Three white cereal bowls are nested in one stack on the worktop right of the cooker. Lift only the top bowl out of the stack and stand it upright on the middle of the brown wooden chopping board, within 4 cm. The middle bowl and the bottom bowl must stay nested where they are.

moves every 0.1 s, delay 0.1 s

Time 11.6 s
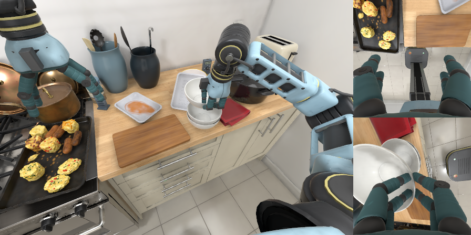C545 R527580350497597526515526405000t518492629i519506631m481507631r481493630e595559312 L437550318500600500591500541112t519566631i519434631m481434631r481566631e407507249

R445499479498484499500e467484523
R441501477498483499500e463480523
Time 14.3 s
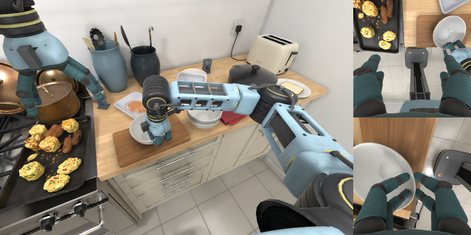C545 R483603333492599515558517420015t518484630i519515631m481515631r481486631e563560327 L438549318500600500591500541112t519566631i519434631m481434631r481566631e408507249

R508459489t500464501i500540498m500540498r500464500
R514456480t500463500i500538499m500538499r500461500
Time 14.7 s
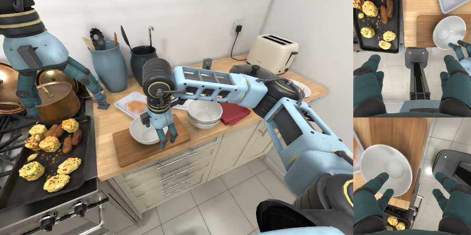C545 R486591329491598515558517421095t518444632i519555631m481555631r481448632e564556327 L438549318500600500591500541112t519566631i519434631m481434631r481566631e408507249

R519478474e512483498
R512489482e508493498
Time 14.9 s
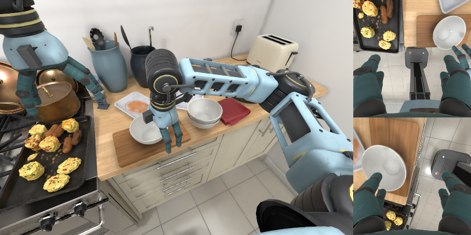C545 R490585323491598516558518421112t518435631i519565631m481565631r481435631e567551327 L438549318500600500591500541112t519566631i519434631m481434631r481566631e408507249

R506495490
hold
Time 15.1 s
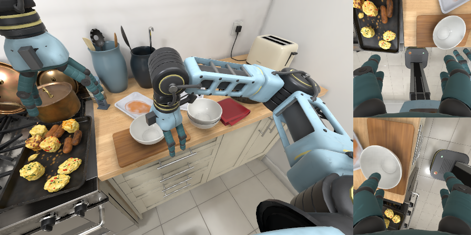C545 R491585322491598515558518421112t518435631i519566631m481566631r481434631e568551327 L438549318500600500591500541112t519566631i519434631m481434631r481566631e407507249

hold
hold
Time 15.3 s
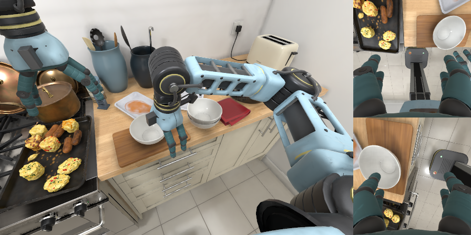C545 R491584321492599515558517421112t518435631i519566631m481566631r481434631e568550326 L437549319500600500591500541112t519566631i519434631m481434631r481566631e408507249

hold
hold
hold
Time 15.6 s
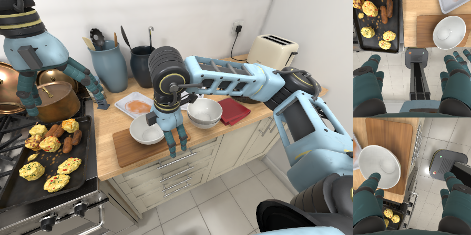C545 R491584321492599515558517420112t518434631i519566631m481566631r481434631e568550326 L438549318500600500591500541112t519566631i519434631m481434631r481566631e408507249

hold
hold
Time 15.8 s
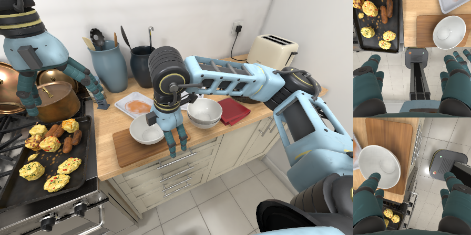C545 R491584321492599515558517420112t518434631i519566631m481566631r481434631e568550326 L438549318500600500591500541112t519566631i519434631m481434631r481566631e407507249

hold
hold
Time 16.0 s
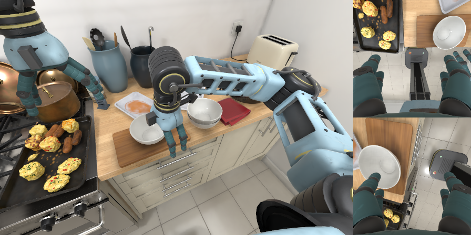C545 R491584321492599515558517420112t518434631i519566631m481566631r481434631e568550326 L438549318500600500591500541112t519566631i519434631m481434631r481566631e408507249

hold
hold
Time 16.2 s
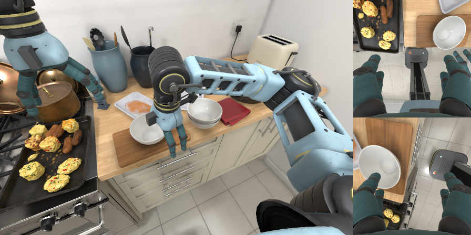C545 R491584321492599515558517420112t518434631i519566631m481566631r481434631e568550326 L438549318500600500591500541112t519566631i519434631m481434631r481566631e408507249

hold
